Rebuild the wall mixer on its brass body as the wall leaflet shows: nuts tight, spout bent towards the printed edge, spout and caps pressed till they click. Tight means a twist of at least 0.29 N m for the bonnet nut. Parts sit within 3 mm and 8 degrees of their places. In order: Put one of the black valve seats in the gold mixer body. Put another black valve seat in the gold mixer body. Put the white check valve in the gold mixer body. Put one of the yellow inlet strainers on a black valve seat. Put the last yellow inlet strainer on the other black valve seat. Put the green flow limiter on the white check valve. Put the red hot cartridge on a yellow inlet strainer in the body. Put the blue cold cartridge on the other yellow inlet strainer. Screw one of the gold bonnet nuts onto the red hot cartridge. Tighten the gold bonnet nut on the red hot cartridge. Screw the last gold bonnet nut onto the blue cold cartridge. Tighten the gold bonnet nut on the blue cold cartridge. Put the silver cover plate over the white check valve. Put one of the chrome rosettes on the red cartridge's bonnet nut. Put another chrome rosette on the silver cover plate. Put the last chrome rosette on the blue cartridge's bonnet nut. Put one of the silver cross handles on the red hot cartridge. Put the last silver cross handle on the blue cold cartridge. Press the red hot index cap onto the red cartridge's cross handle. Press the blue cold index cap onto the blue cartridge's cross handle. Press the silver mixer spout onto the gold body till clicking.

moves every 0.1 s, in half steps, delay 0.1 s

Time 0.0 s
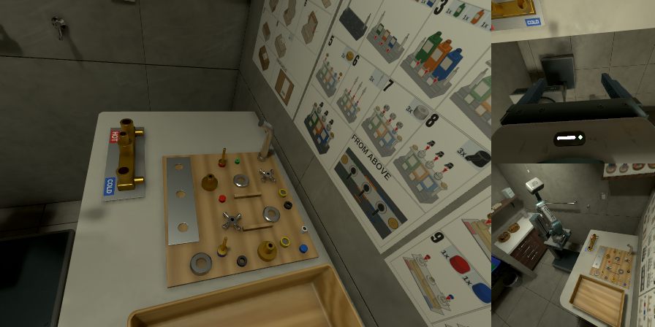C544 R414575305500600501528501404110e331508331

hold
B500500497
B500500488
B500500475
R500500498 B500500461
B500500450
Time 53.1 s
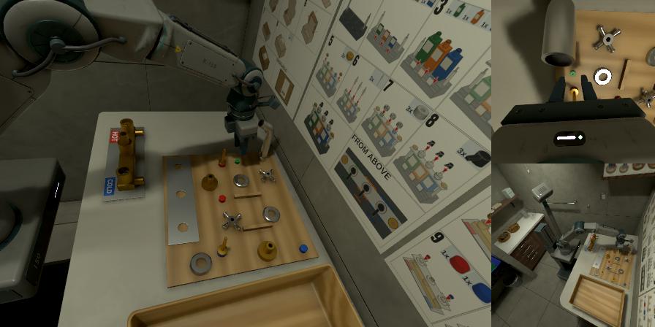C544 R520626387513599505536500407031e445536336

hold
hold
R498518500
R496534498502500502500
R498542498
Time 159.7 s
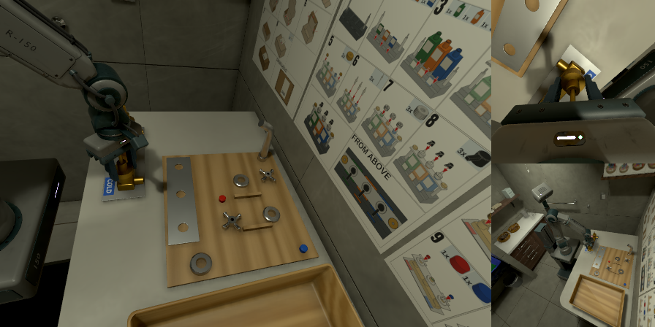C544 R446626353501600500432500427044e393508316

R498502500500620500500
R498502500500620500500
R498502500502620500500
R498502500502620500500
R498502500500600500500
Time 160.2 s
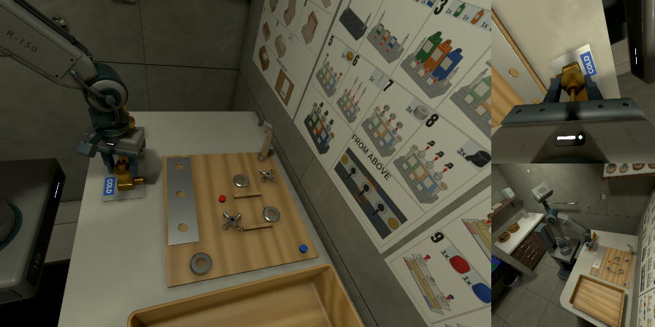C544 R446627353500600500403500526044e393508316

R498502500500562500500
R498502500500534500500
R498502500500524500500
R498502500500522500500
R498502500500522500500
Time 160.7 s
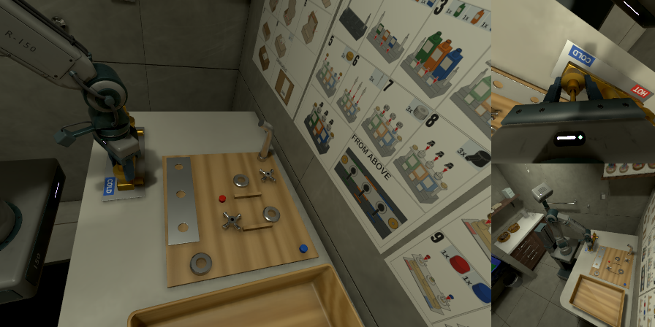C544 R446627353500600500426500567044e393508316

R498502500500520500500
R498502500500514500500e498498510
hold
hold
hold
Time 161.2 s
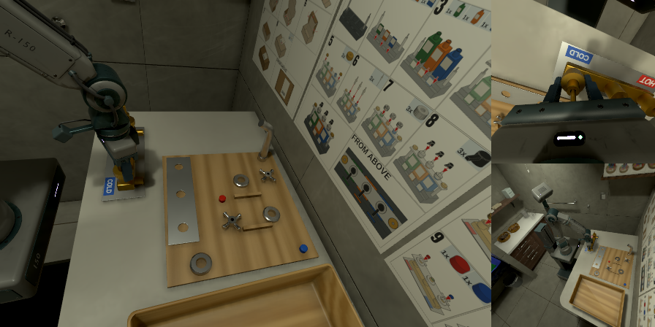C544 R446627353500600500435500576044e392508318

hold
R498500500500500502514
R498498500500496502500
R500498500500478500500
R500498500500456500500
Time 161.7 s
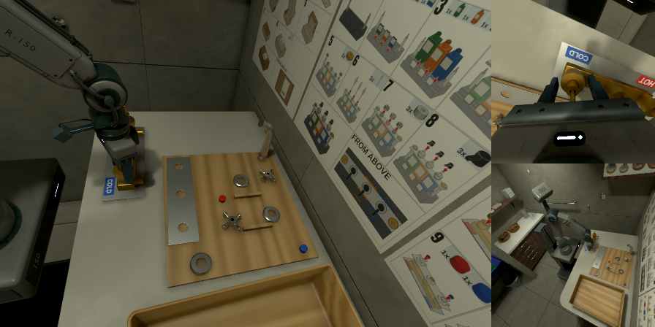C544 R446626353500600500427500568058e392508318

R500500500500428500500
R500500500500408500500
R500500498500398500500
R500500498500396500500
R500500500500396500500
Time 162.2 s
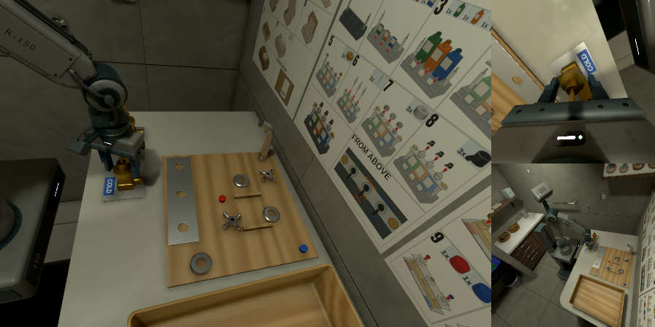C544 R446626353500600500400500499058e393508317

R500500500500398500500
R500498500500398500500
R500500500500400500500
R500500500500416500500
R500500500500440500500
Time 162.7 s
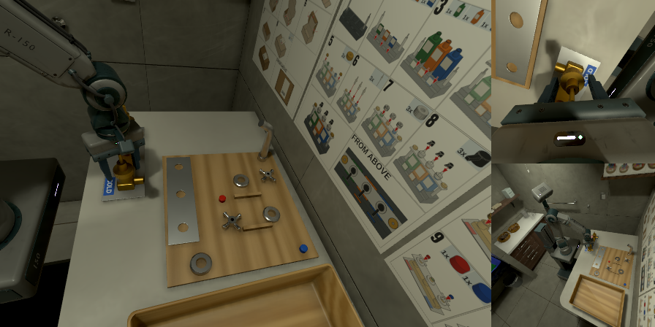C544 R446626353500600500437500422058e393508316

R500500500500468500500
R500500500
hold
hold
R500500500500500500481
hold
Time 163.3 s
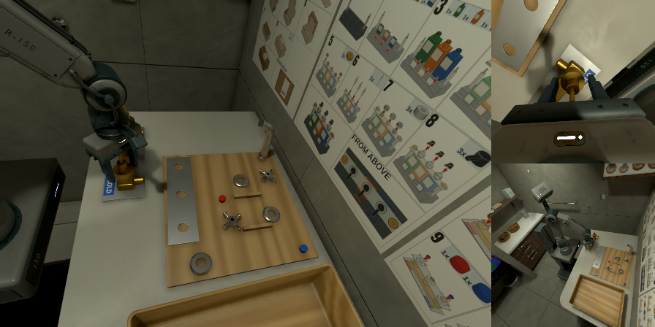C544 R446626353500600500449500414056e393508316

hold
hold
R500500500500512500500
R500502500500530500494
R500504500500556500500
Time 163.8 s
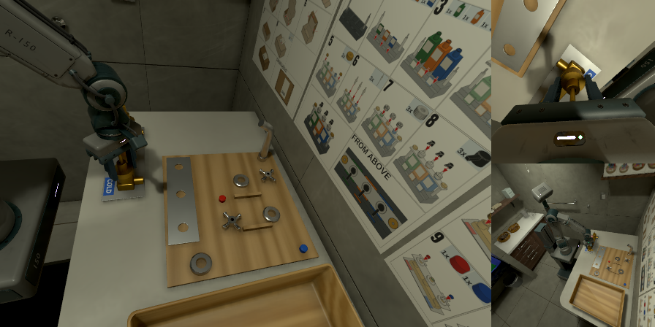C544 R446626353500600500444500417044e393508316

R500504500500580500500
R500504498500596500500
R500504498500602500500
R498504498500592500500
R498504498500572500500
